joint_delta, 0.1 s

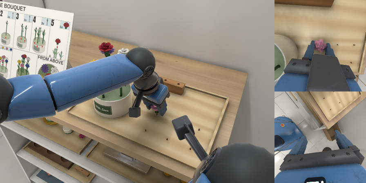R joints 8 -32 136 15 -79 104, 332 -196 984, 44 19 -88, 84 -42 34, 94. L joints -25 17 73 -7 -67 19, 581 13 883, 39 -5 -92, -12 -99 0, 39. Torso joints 804. Base. Camera 90 -211 1375, 67 40 -62, 51 -86 -1

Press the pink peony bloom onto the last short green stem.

R500498501500501500500 L497472598496428509462 B500500500
